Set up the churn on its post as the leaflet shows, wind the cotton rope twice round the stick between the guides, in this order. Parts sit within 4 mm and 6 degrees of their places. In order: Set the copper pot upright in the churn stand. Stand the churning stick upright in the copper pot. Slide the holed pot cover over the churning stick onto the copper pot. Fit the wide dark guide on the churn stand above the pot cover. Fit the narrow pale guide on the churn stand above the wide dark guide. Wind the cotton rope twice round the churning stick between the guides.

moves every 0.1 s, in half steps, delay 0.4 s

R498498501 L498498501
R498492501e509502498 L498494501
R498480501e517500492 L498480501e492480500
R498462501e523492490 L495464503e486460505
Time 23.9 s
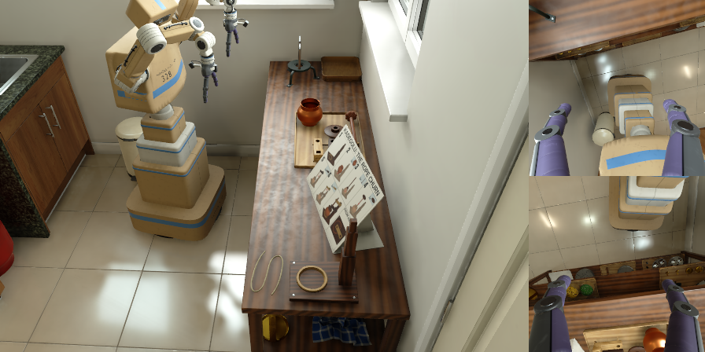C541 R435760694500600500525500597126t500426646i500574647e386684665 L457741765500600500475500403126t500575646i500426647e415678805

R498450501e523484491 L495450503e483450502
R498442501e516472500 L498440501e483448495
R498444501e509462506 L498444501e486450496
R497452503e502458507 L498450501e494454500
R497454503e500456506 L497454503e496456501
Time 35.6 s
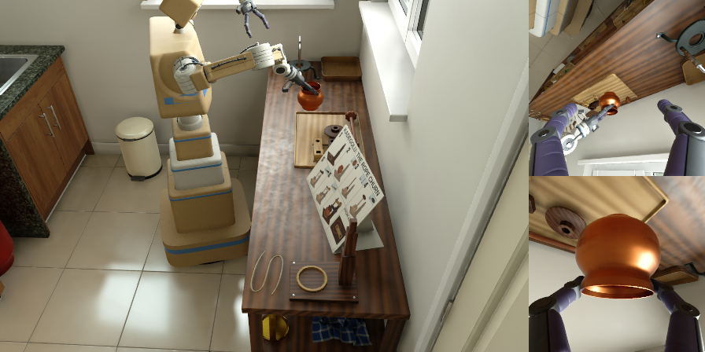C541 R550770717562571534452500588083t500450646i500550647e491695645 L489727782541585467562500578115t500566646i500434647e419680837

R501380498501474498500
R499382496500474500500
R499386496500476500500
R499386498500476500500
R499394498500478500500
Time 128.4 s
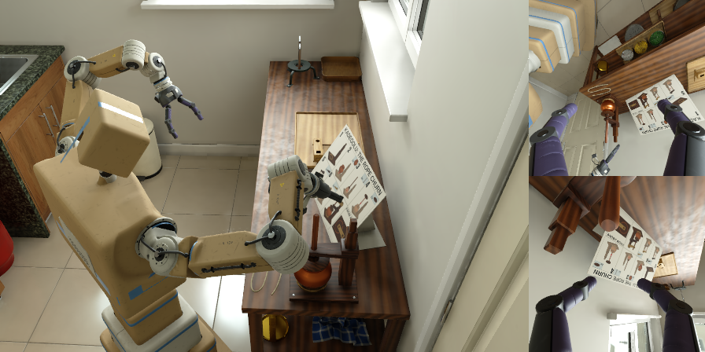C541 R543733493544572554422500563058t500463646i500537646e505687403 L428726577544585470556500583115t500566646i500435646e343681589

B513526489
B516532487
B518537485
B520541483
B523545481
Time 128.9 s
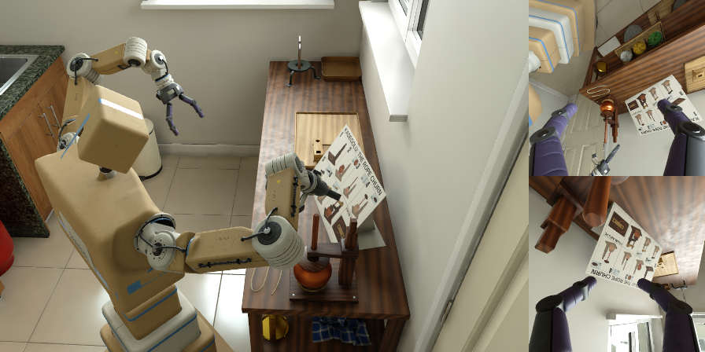C541 R541733497545572553423500564058t500463646i500537646e502687407 L428726582543585469558500582115t500566646i500435646e344681596

B525550479
B527554477
B529557476
B531560475
B532563473
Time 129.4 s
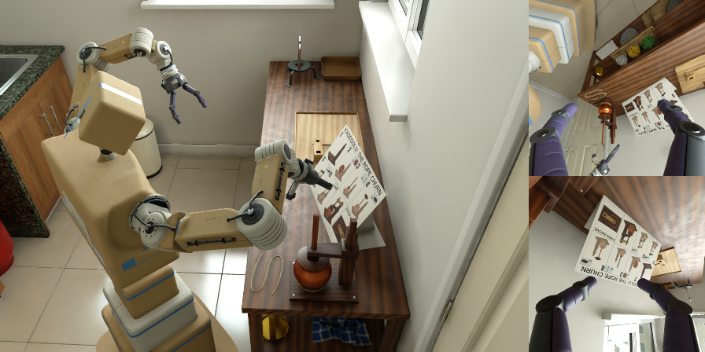C541 R537733509547572550427500569058t500463646i500537646e493687421 L429726600542585467562500578115t500566646i500435646e346681619

B533565472
B534567472
B535568472
B536570470
B537571470
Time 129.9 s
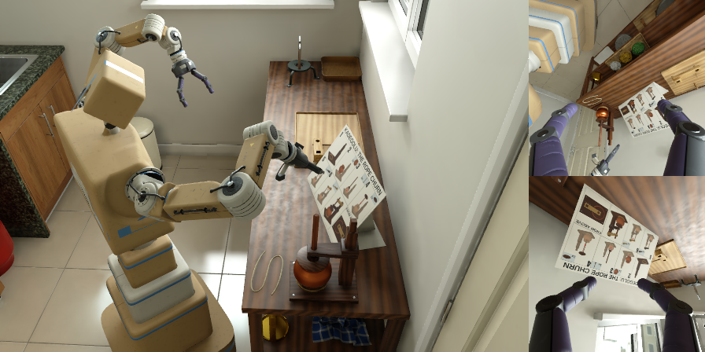C541 R532733528552572546433500575058t500463646i500537646e481687445 L432726629539585464569500573115t500566646i500435646e351681654

B536570470
B535569471
B535569471
B535569471
B534566472
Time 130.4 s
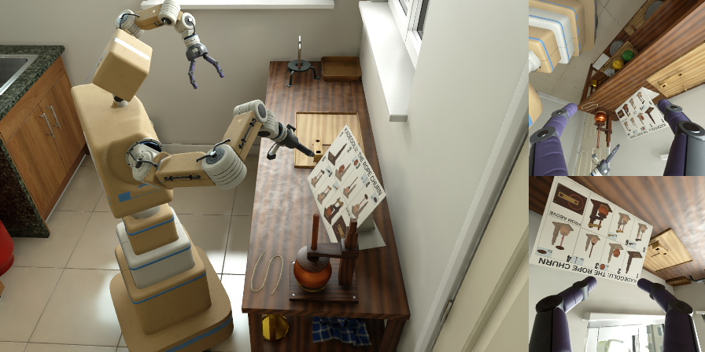C541 R529733551556572541441500581058t500463646i500537646e469687474 L440726662535585460576500565115t500566646i500435646e362681696

B534565473
B531561474
B530559475
B528557476
B527553478
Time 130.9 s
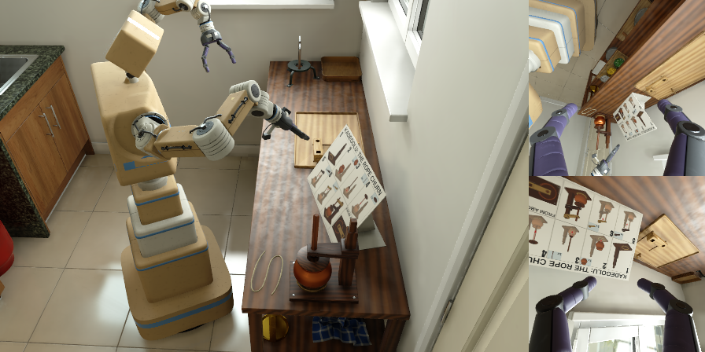C541 R527733575560572534450500587058t500463646i500537646e460687504 L450726694530585456582500557115t500566646i500435646e376681736

B525549480
B523545481
B519539483
B518536485
B515531487
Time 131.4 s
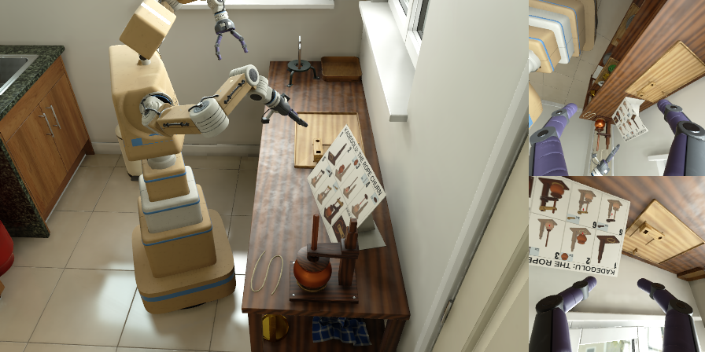C541 R528733595563572529458500591058t500463646i500537646e455687529 L461726720526585454587500549115t500566646i500435646e391681768

B512525489
B510520492
B508515494
B504509496
hold
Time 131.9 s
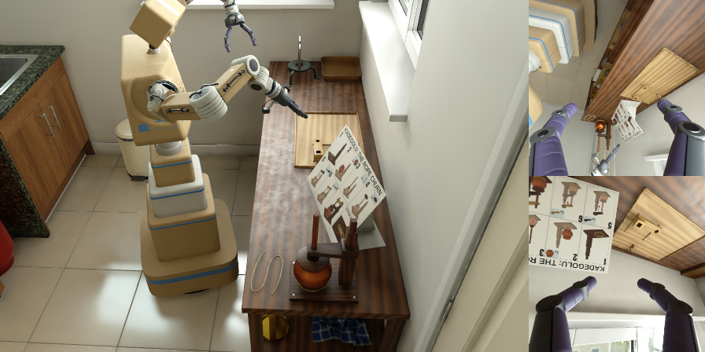C541 R530733608564572525463500593058t500463646i500537646e452687547 L471726737524585452590500544115t500566646i500435646e403681789

hold
hold
hold
hold
hold
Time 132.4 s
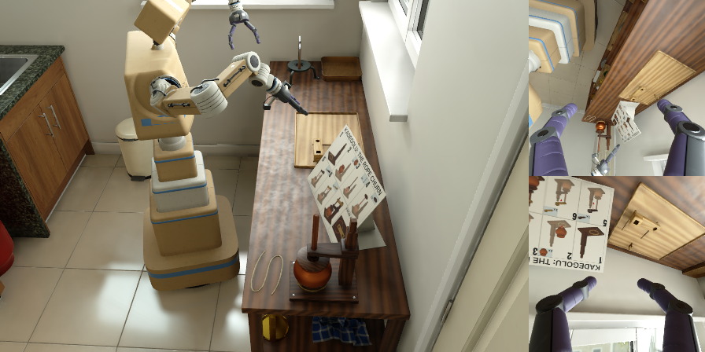C541 R530733613565572524465500594058t500463646i500537646e452687553 L474726743523585452591500543115t500566646i500435646e407681796

hold
R498502501
R506532516500506500500
R512566534500514500500
R517586546500516500500
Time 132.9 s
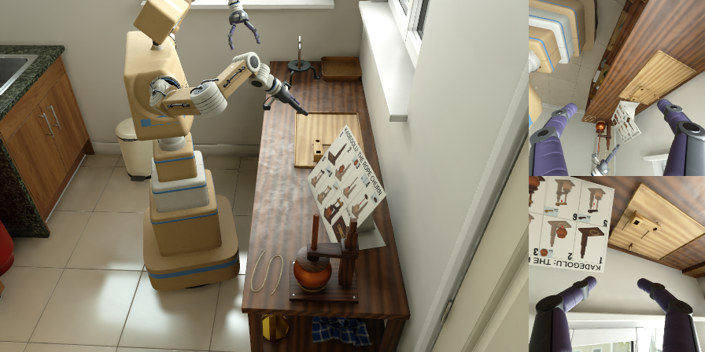C541 R530733612565572524465500594058t500463646i500537646e452687553 L474726742523585452590500543115t500566646i500435646e407681796

R517590546501516498500
R516588543501516498500
R514588543501518498500e553526567
R516586543501518498500e549526573
R518588544501518498500
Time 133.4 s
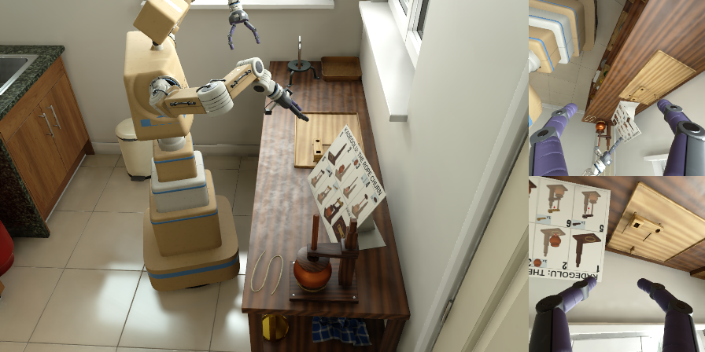C541 R533745618566573519472500596058t500463646i500537646e458689558 L474726742523585452590500543115t500566646i500435646e407681796

R518590544500516500500
R516586543500516500500
R516586543501516498500
R516588543501516498500
R516588541501516498500e519562587
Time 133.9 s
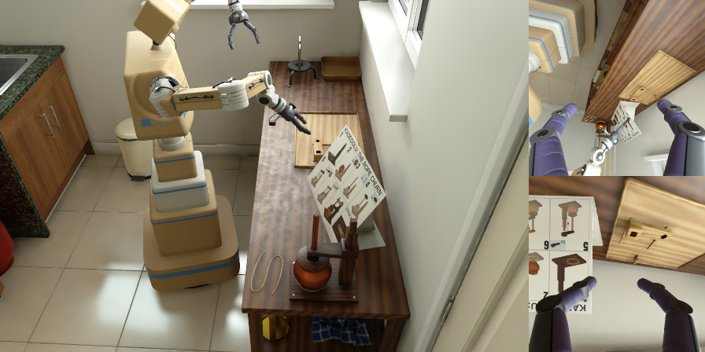C541 R538768628569572509487500599058t500463646i500537646e471696575 L474726742523585452590500543115t500566646i500435646e407681796

R515580539501516498500e509562585
R508548525
R502516509501504498500
hold
hold
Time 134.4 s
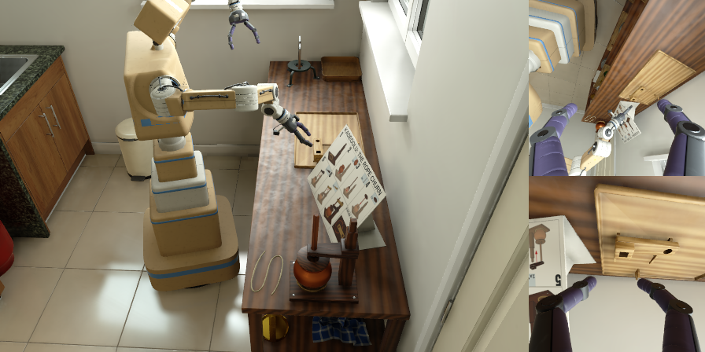C541 R542791639569572499501500600058t500463646i500537646e478711596 L474726742523585452590500543115t500566646i500435646e407681796

hold
hold
hold
R501496496
hold
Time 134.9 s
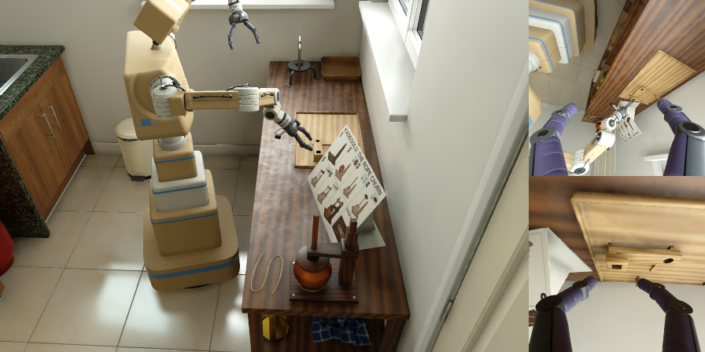C541 R544798643570572496506500600058t500463646i500537646e479717602 L474726742523585452590500543115t500566646i500435646e407681796

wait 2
R509520498
R522544495
R528552495
R528544495500500500500
R525534498
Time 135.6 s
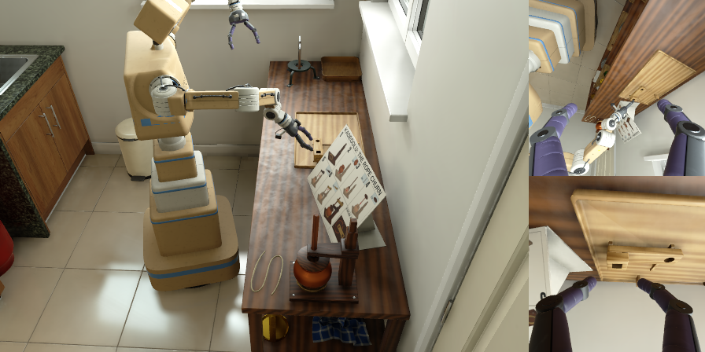C541 R544798643570572496506500600058t500463646i500537646e479717602 L474726742523585452590500543115t500566646i500435646e407681796

R523526498
R515514498
hold
R499498498
Rt500505500i500495500
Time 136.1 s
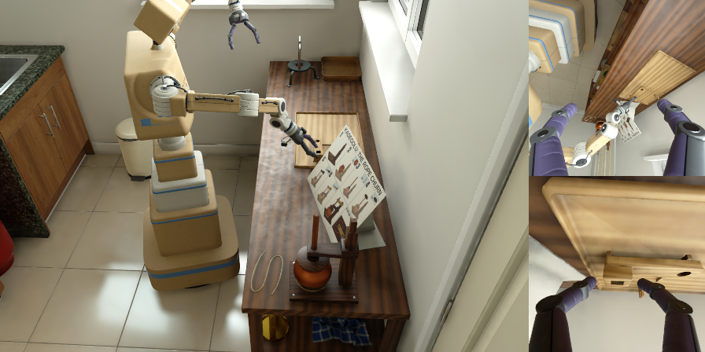C541 R551809642569572495506500600058t500463646i500537646e478725607 L474726742523585452590500543115t500566646i500435646e407681796

hold
Rt500505500i500495500
Rt500505500i500495500
Rt500505500i500495500
Rt500505500i500495500
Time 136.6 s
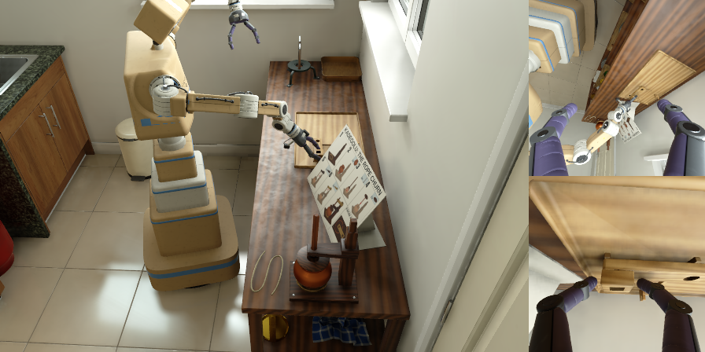C541 R553811642569572496506500600053t500465646i500535646e477727608 L474726742523585452590500543115t500566646i500435646e407681796

Rt500505500i500495500
Rt500499500i500495500
Rt500503499i500494499
Rt500510497i500486496
Rt500517494i500478492
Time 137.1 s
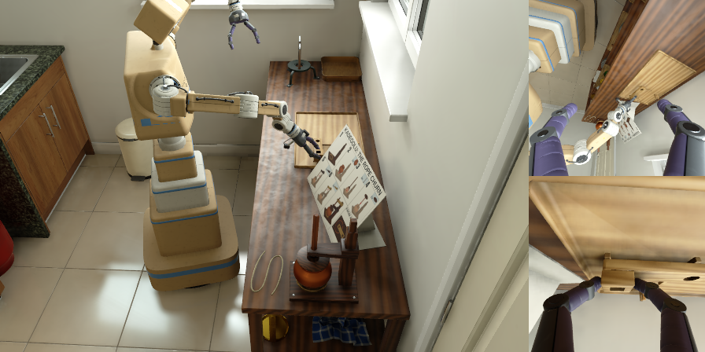C541 R553811642569572496506500600039t500473646i500528647e477728608 L474726742523585452590500543115t500566646i500435646e407681796

Rt500517495i500477492
Rt500517495i500476492
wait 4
R494498498
hold
hold
hold
R499470498
R499440496500498500500
R500414492500492500500e508440471
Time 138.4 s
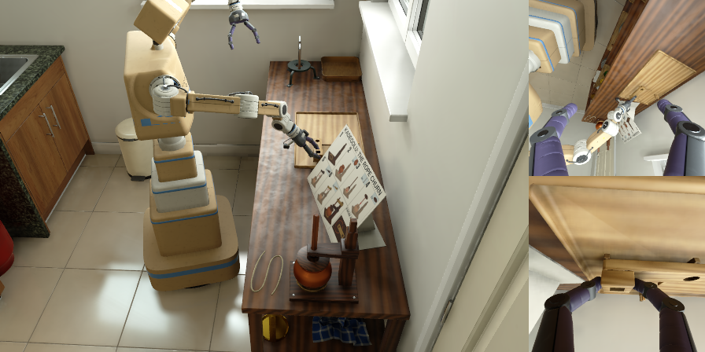C541 R553811642569572496506500600035t500474645i500526646e477728608 L474726742523585452590500543115t500566646i500435646e407681796

R497408487500486500500e504432460
R498400483500478500500e498426444
R499398481499474502500e491428438
R501394480499470502500e484430434
R500394477500470500500e480438435
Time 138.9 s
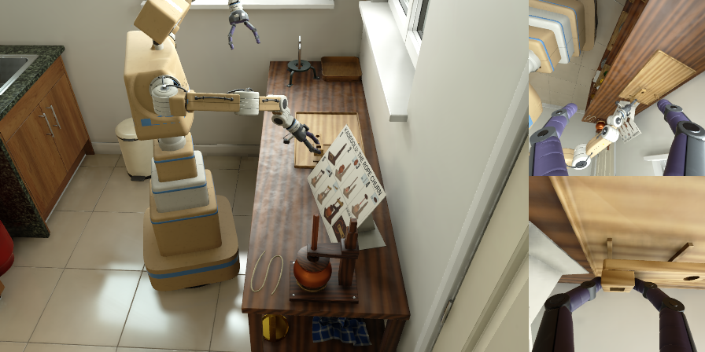C541 R553802642569572497504500600035t500474645i500526646e478721604 L474726742523585452591500543115t500566646i500435646e407681796

R500392477502468501500e475442436
R500390475502466501500e472448439
R501392471502464501500e469452444
R501398465500462500500
R503400457500460500500
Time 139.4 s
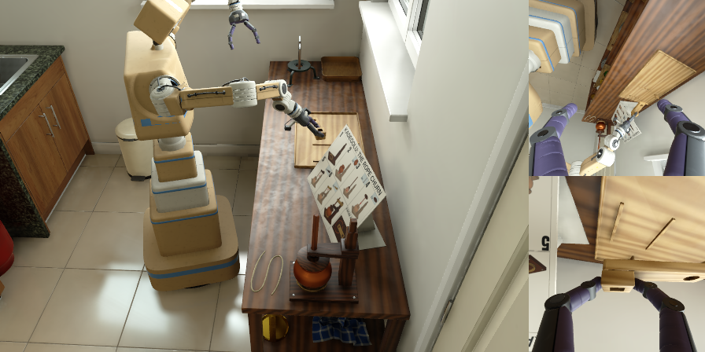C541 R553777638568572512481501598035t500474645i500526646e476702588 L474726742523585452591500543115t500566646i500435646e407681796

R502402451500456500500
R502410445501454502500
R504414437501450502500
R505422433500450500500
R504426437501452498500
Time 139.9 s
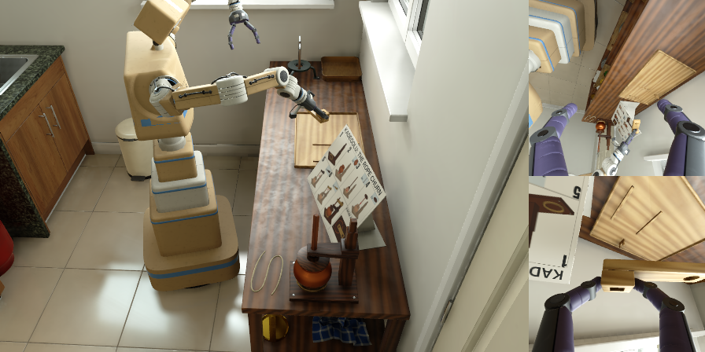C541 R554751631561572533451501587035t500474645i500526646e468690573 L474726742523585452591500543115t500566646i500435646e407681796

R502450461501470498500
R500476485500488500500
hold
hold
hold
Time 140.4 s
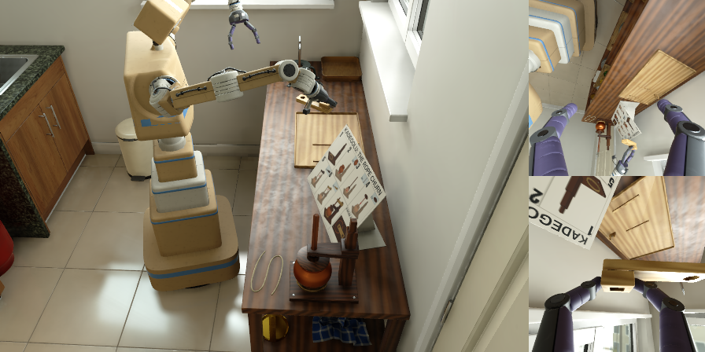C541 R555730616541572556420500560035t500474645i500526646e466685573 L474726742523585452590500543115t500566646i500435646e407681796

B499498501
B498495502
R494498498 B496491503
B493487505
B491482507
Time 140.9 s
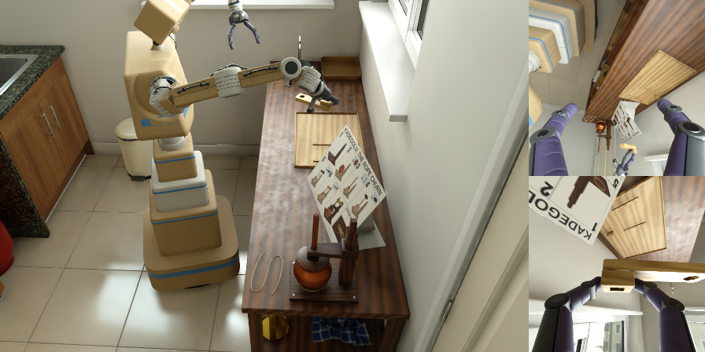C541 R555728614538572558417500555035t500474645i500526646e467685576 L474726742523585452591500543115t500566646i500435646e407681796

B489478508
B488474509
B486470511
B484466512
B483464513
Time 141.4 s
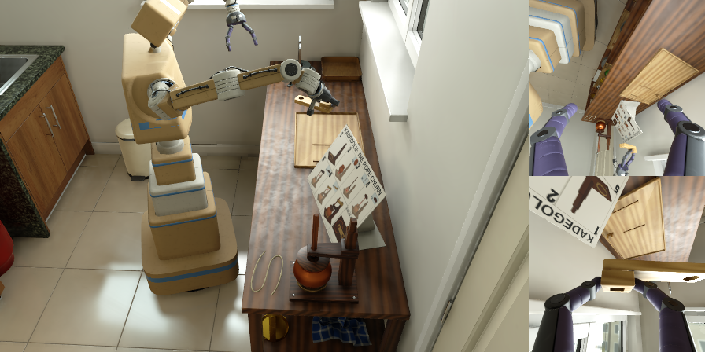C541 R554727610537572559416500554035t500474645i500526646e467685572 L470726737524585452590500544115t500566646i500435646e404681791

B481460515
B479456516
B477452517
B477451518
B476449519
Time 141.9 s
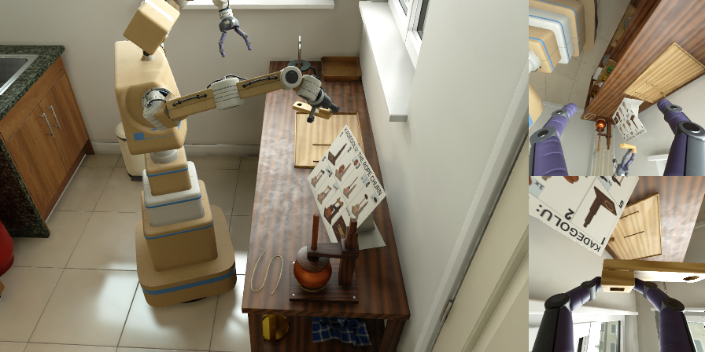C541 R552728599535572560414500550035t500474645i500526646e466685558 L464726723526585453588500548115t500566646i500435646e395681774

B474445520
B473442520
B473441521
B472439522
B470436523
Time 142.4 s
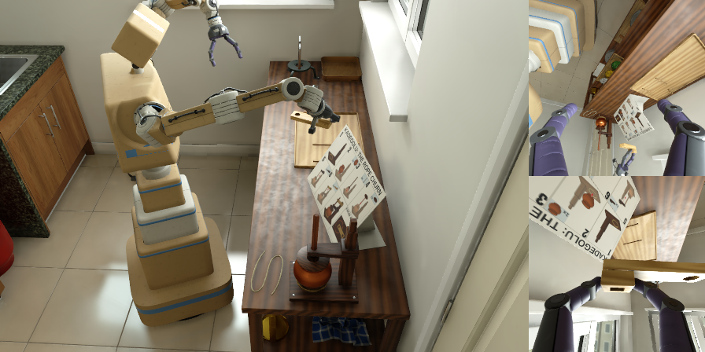C541 R550728583531572562411500545035t500474645i500526646e467685538 L454726701528585455585500553115t500566646i500435646e383681749

B470436523
B470435524
B470435523
B470435523
B469433524
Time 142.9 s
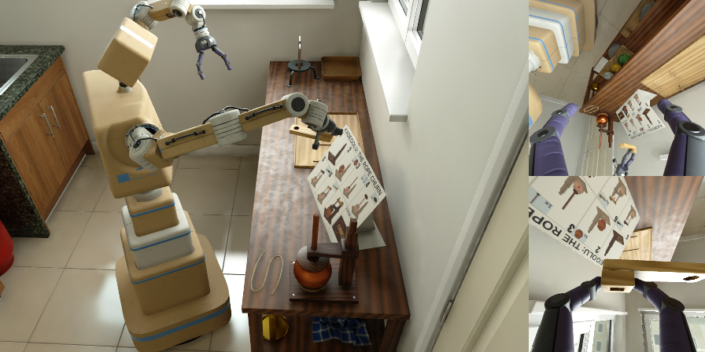C541 R549728563526572564407500538035t500474645i500526646e470685511 L444726673532585457580500560115t500566646i500435646e369681716

B470434524
B469434524
B470436523
B470436523
B471436523
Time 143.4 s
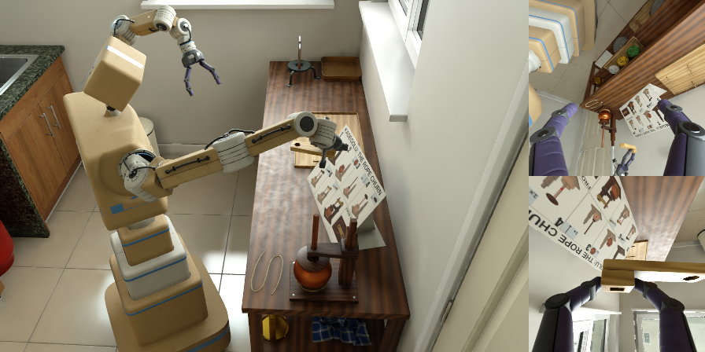C541 R550728541520572566404500530035t500474645i500526646e475685483 L436726641535585460575500566115t500566646i500435646e358681678

B471438523
B472439522
B473442521
B473442521
B475446520
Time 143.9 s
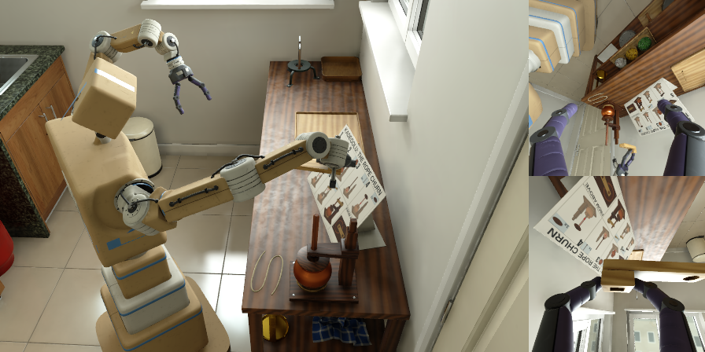C541 R552728519515572568402500522035t500474645i500526646e482685455 L430726610539585463569500572115t500566646i500435646e349681640

B476448518
B477452517
B478454517
B480457516
B481460514
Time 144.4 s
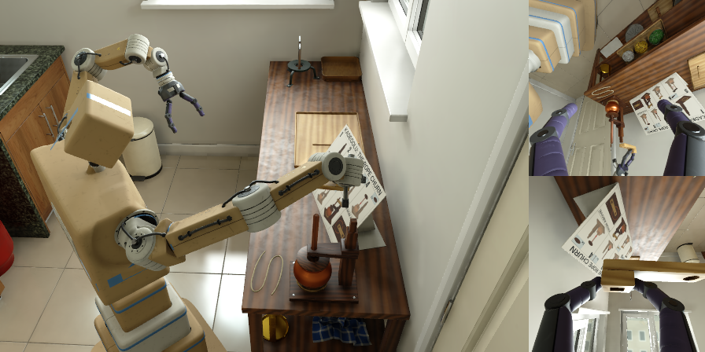C541 R556728500510572569401500514035t500474645i500526646e491685431 L427726581541585466564500577115t500566646i500435646e344681605

B483464513
B485467512
B486471511
B488475509
B490479507
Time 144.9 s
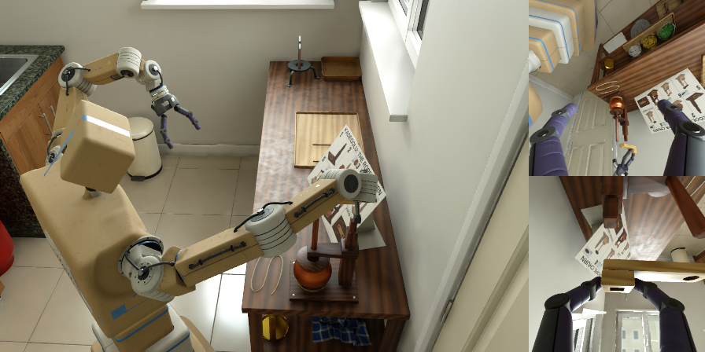C541 R559728486506572569400500509035t500474645i500526646e499685413 L427726560543585469559500581115t500566646i500435646e343681578

B492483506
B493487505
B496491504
B498495502
hold
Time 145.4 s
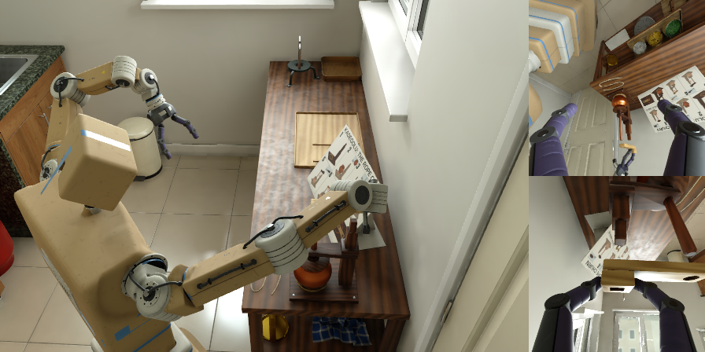C541 R562728478504572569400500506035t500474645i500526646e504685402 L427726547544585470557500582115t500566646i500435646e342681561

hold
hold
hold
hold
R491508494500502500500
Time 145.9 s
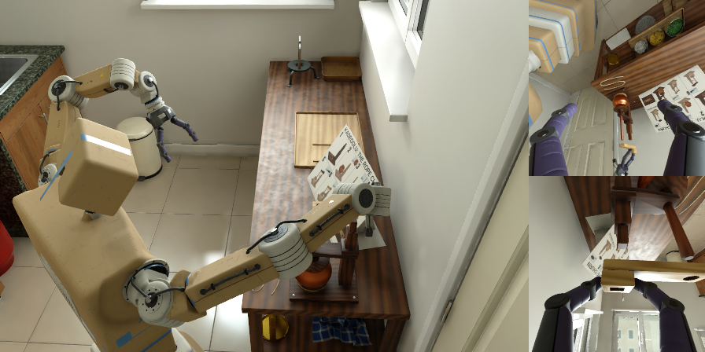C541 R563728476503572569400500505035t500474645i500526646e506685399 L427726544544585471556500583115t500566646i500435646e342681556

R484516492502504501500
hold
R491502494
hold
hold
hold
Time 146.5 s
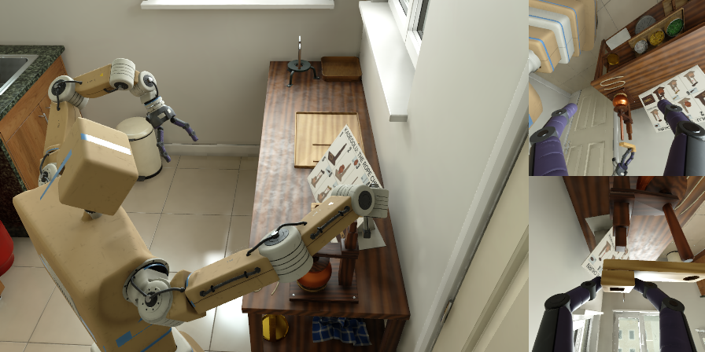C541 R562730476504572570400500506035t500474645i500526646e507685395 L427726545544585470556500583115t500566646i500435646e342681557

hold
hold
R494496498
hold
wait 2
R499498498498498499500
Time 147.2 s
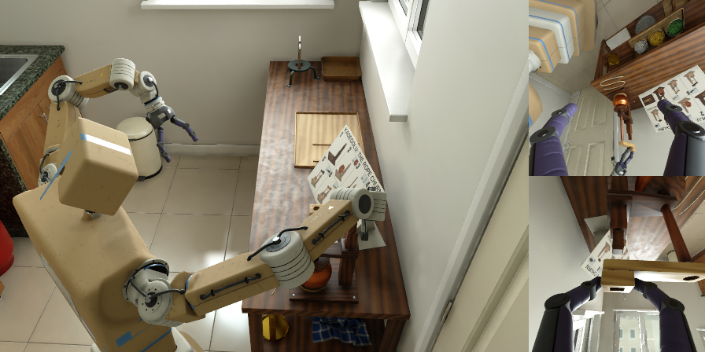C541 R561730475504571570400500506035t500474645i500526646e507685393 L427726545544585471556500583115t500566646i500435646e342681557

hold
R498508499
R496518499
R496522499
R497518497
R498518499
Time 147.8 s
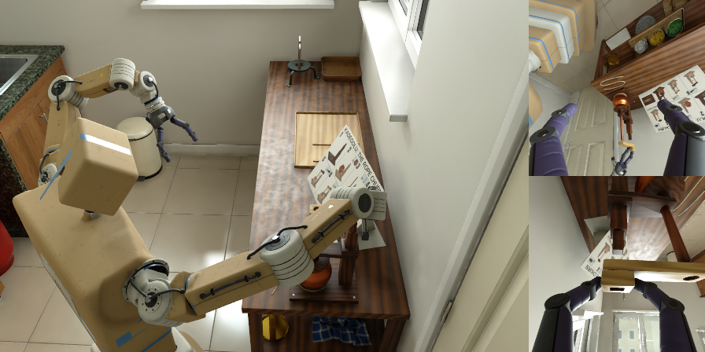C541 R561730475504572569400500505035t500474645i500526646e507685394 L427726545544585471556500583115t500566646i500435646e342681557

R498516499
R496516499
R496518499i500475491
R496520499
R496522499
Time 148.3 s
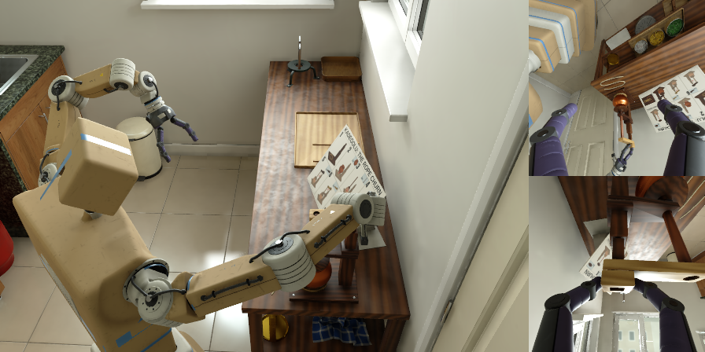C541 R561736475504572569400500506035t500474645i500526646e508688393 L427726545544585471556500583115t500566646i500435646e342681557

R497522497
R497526497
R496528499
R496524499
R497514497
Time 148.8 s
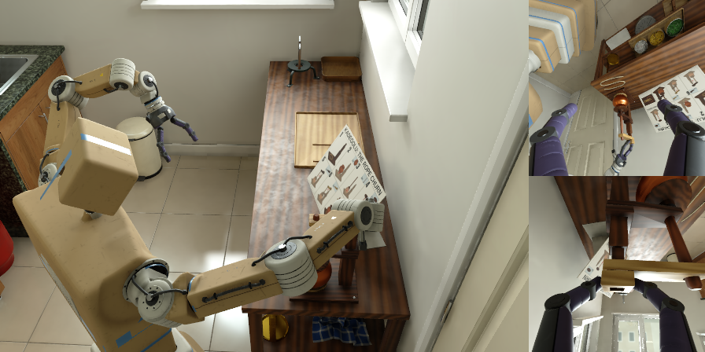C541 R561741476504572569400500505035t500474645i500526646e509691392 L427726545544585471556500583115t500566646i500435646e342681557

hold
hold
hold
hold
Lt500501500i500498500
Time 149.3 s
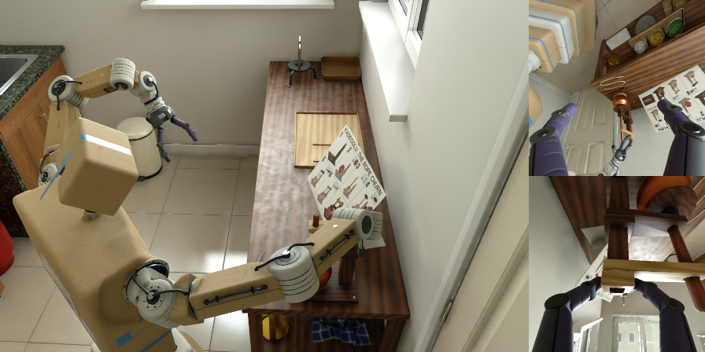C541 R561747475504572569400500505035t500474645i500526646e510694391 L427726545544585471556500583115t500566646i500435646e342681557

Lt500504500i500496500
Lt500507500i500493500
Lt500507500i500493501
Lt500504500
Li500499500
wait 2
Rt500512497i500481494 Lt500494500i500506500
Rt500504499i500493498 Lt500488500i500512500
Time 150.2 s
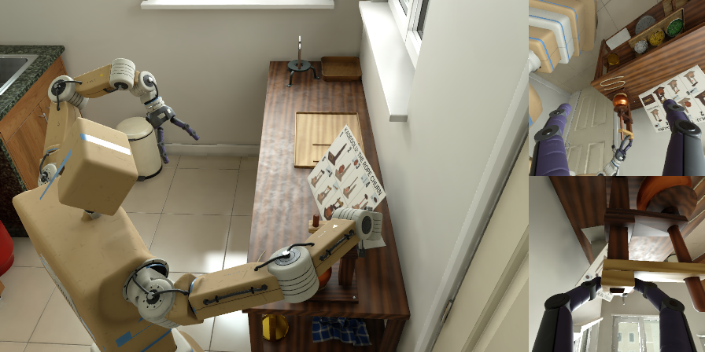C541 R561747475504572570400500505035t500474645i500526646e510694391 L427726545544585470556500583126t500575646i500425647e342681557

Rt500499500i500501500 Lt500489500i500512500
Rt500497500i500503500 Lt500491500i500511500
Rt500495500i500505500 Lt500493500i500511500
Rt500490500i500509500 Lt500495500i500511500
Rt500493500i500510500 Lt500495500i500511500
Ri500510500 Lt500494499i500511496
Ri500508500 Lt500492499i500511492
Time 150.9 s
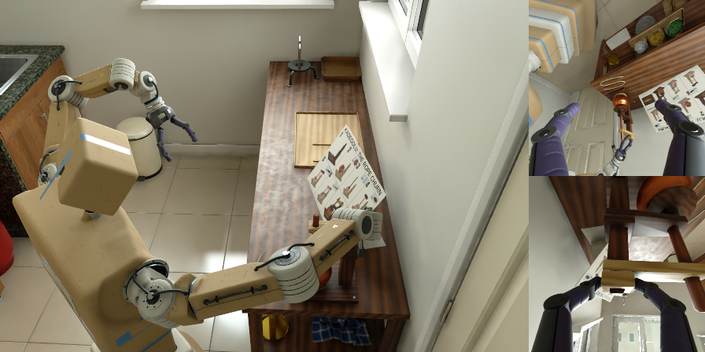C541 R561748475504572569400500505039t500472646i500528646e510694391 L427726545544585470556500583105t500562647i500440647e342681557

Ri500506501 Lt500492499i500513485
Lt500492498i500512488
Ri500502501 Lt500492495i500511492
Lt500492491i500510497
Ri500500501 Lt500489488i500511499
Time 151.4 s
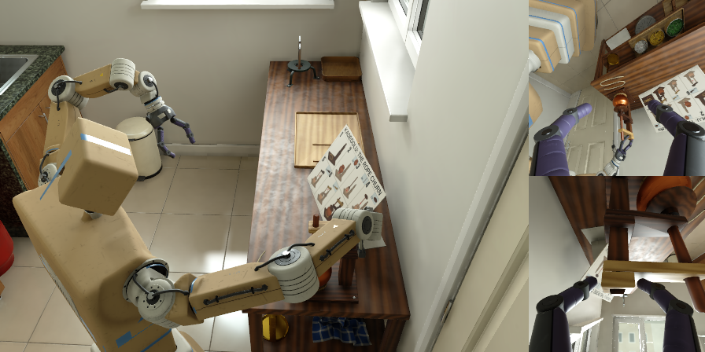C541 R561748475503572569400500506057t500464646i500537646e510694391 L427726545544585471556500583076t500551646i500459643e342681557

Lt500489490i500512500
Ri500499500 Lt500491494i500510500
Ri500498500 Lt500494498i500505500
Lt500495499i500503500
Ri500497500 Lt500495500
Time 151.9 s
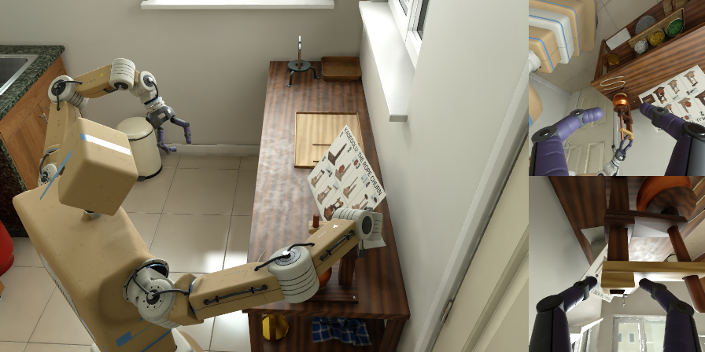C541 R561748475503572569400499505059t500464646i500540647e510694391 L427726545544585471556500583043t500536636i500476631e342681557

Lt500490500
Ri500496500 Lt500498499i500502499
Lt500497498i500506497
Ri500496500 Lt500496500i500501500
Li500499501
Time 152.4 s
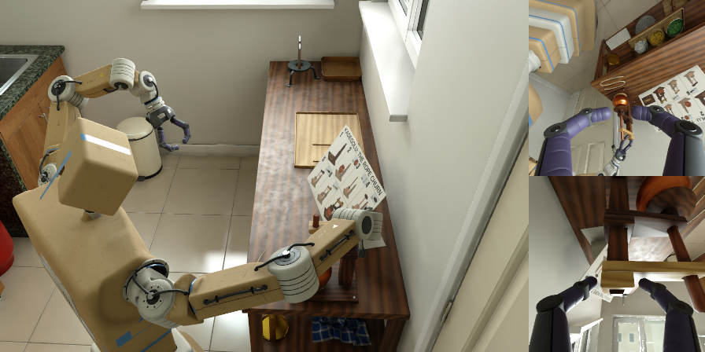C541 R561748475503572569400499505058t500464646i500539647e510694391 L427726545544585471556500583023t500525630i500486631e342681557

Lt500495501
Ri500497499 Lt500499499i500502499
R497498495t500497500i500499499 Lt500498500i500499500
R496488476 Lt500499500
R496474453t500506500i500493500 L497498497500496500500
